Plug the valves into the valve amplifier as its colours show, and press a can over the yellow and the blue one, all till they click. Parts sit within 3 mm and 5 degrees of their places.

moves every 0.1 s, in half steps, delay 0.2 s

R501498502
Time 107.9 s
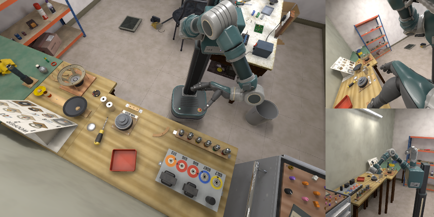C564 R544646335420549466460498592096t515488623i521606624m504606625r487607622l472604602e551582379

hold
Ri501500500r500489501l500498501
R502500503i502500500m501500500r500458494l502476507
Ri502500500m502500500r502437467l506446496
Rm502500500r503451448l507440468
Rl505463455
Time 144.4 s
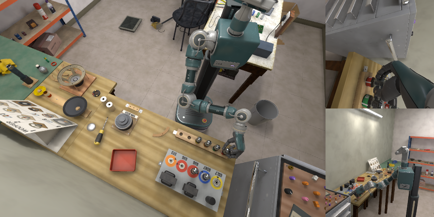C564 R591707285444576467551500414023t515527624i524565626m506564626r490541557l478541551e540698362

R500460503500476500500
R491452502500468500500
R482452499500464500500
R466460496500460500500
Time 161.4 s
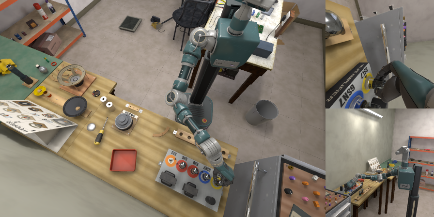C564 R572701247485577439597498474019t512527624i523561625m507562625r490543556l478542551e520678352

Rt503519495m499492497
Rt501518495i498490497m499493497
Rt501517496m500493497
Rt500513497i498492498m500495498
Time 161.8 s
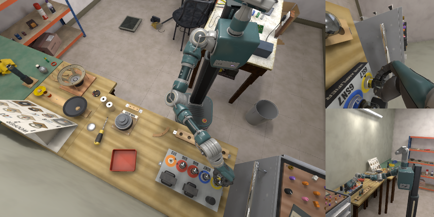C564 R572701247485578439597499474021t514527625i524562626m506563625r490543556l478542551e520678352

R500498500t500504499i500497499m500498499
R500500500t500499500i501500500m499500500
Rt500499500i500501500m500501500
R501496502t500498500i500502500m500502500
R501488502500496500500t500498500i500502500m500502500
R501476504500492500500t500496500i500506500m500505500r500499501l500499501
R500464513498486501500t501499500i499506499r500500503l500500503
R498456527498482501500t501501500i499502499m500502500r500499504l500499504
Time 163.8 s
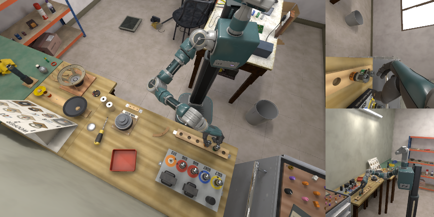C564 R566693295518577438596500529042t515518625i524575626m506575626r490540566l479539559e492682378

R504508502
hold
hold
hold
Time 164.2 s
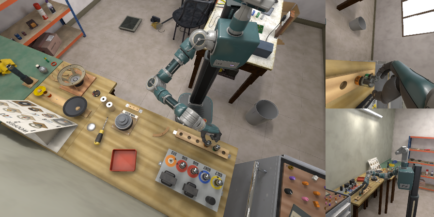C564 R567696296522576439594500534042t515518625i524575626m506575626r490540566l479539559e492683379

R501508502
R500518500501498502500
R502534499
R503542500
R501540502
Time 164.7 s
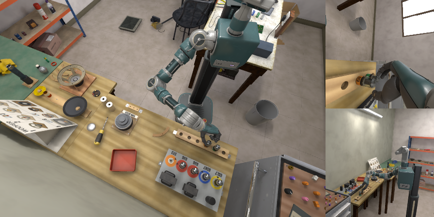C564 R566698296522577440594500534042t515518625i524575626m506575626r490540566l479539559e493684379

R501530502t500503500i500496500m500496500
R501520502t500506500i500494500m500494500
R503512500i500494500m500494500
Rt500505500i500494500m500494500
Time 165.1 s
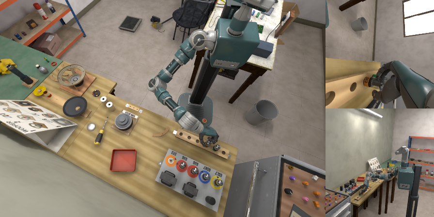C564 R566706296522577440594500535038t515520625i524573626m506573626r490540566l479539559e494687381

Rt500505500i500494500m500494500
Rt500505500i500494500m500494500
Rt500500499i500499499m500494499
Rt500505499i499496499m500498499
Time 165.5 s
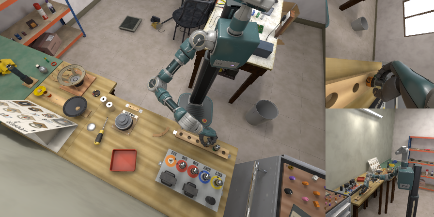C564 R566707296522577440594500535026t515525625i524566626m506565626r490540566l479539559e494687381

R501500502t501511497i499495498m500497498r500501498l500501499
Rt501516496i499493498m500496497r500500497l501500497
Ri499493498m500494497r500500497l501500497
Ri499492498m500494498r500500497l501500497
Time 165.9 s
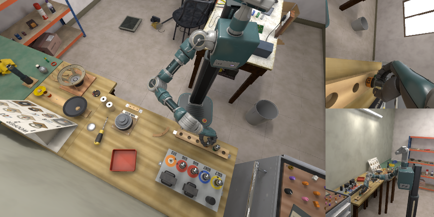C564 R566707296522577440594500535024t515525624i524565625m506564625r490540565l479539559e494687381

Rt502514497r500500497
R502498503r500500497l500500498
R502492503500502500500
R501482502r500501497l500500498
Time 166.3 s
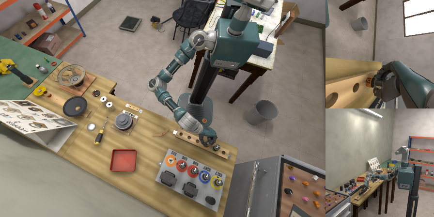C564 R566707296522577440594500535023t515526624i524565625m506564625r490540561l479539555e494687381

R499468498500504500500
R495458497500506500500
R481454492500508500500r499501499l500501499
R464454487500508500500
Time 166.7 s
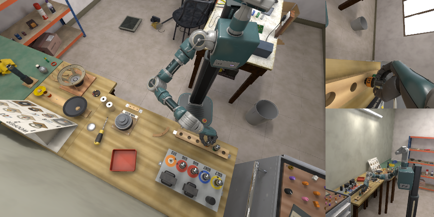C564 R566703296520577440595500532023t515526624i524565625m506564625r491540558l479539553e493685380

R444460478500508500500
R427468468500510500500r500501499l500501499
R412482462500510500500
R401490458498512501500
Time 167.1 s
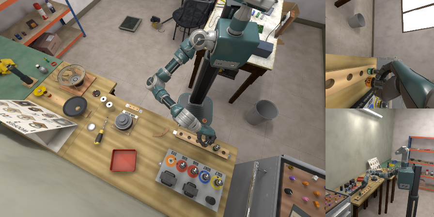C564 R556694292517577439596500527023t515526624i524565625m506564625r490541557l478540552e489680380

R395494458498512501500
R395494458500510500500
R402496460500510500500e490476490
R413500464498510501500
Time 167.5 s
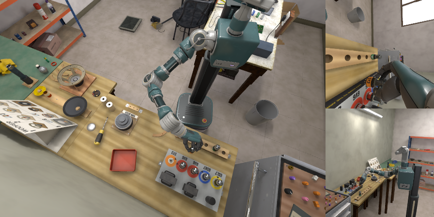C564 R535692283512577437598500519023t515526624i524565625m506564625r490542556l478541551e486676380

R430504469498510501500
R447508478501510502500
R466510486501508502500
R482512494
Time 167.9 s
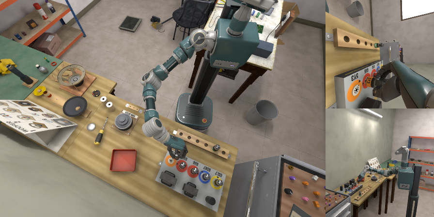C564 R517693276508577437599499512023t515526624i524565625m506564625r490542556l478541551e486673378

R496510498498504501500
R501508502
hold
hold
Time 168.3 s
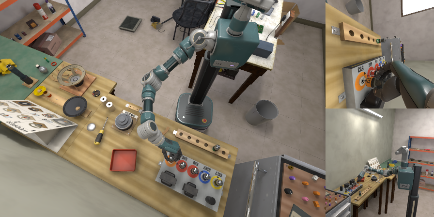C564 R513695274505577436600500509023t515526624i524565625m506564625r490542556l478541551e486674379

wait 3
R503496500
hold
R504498502
hold
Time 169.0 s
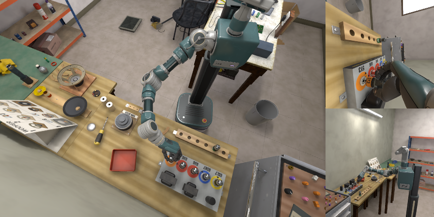C564 R513695274505577436600500508023t515526624i524565625m506564625r490542556l478541551e486674378

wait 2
R503502500502504499500t503514497r500501499l500501499
R502508499505508496500
R502510499
R501510502
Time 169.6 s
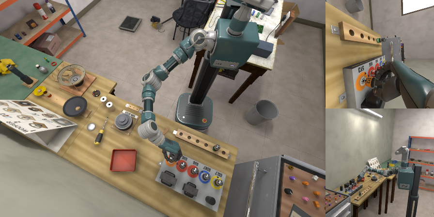C564 R513696274505577437600499506023t515526624i524565626m506564625r490542556l478542551e486674379

R501508502
R501508502
R504510502
R504510502
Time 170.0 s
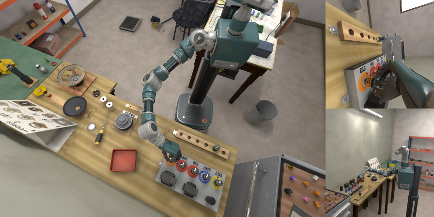C564 R513698274504578438600498505023t516526625i524565626m506563625r490543555l478542551e486675379

R502508503
R502508503
hold
hold
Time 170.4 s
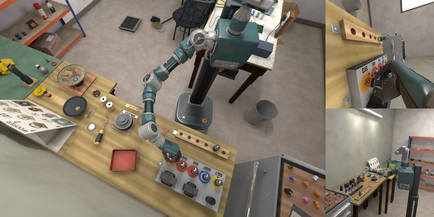C564 R513700274504578438600498505023t515526625i524565625m506564625r490543555l478542551e487676379

R501502502
hold
Rt503518495i498491497m499493497r500500501l501499501
R502506503t505528490i498486496m499488495
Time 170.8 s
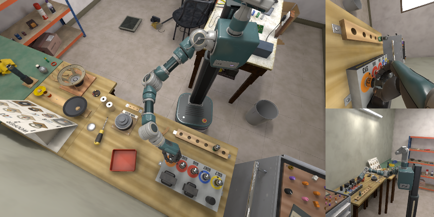C564 R513701274504578438600498505023t515526624i524565625m506564625r490543555l478542551e487676379

R502510503t506534486i497483494m499485493
R502514503t506534486i497482494
R501516502m500484493
R503520500i498481494
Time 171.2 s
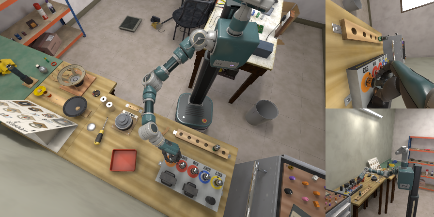C564 R513701274504578437600498505022t514528624i524565625m505563625r490543556l478541551e487676379

R502522503
R502526503
R502530503t505533487r500501499l500501499
R502530503
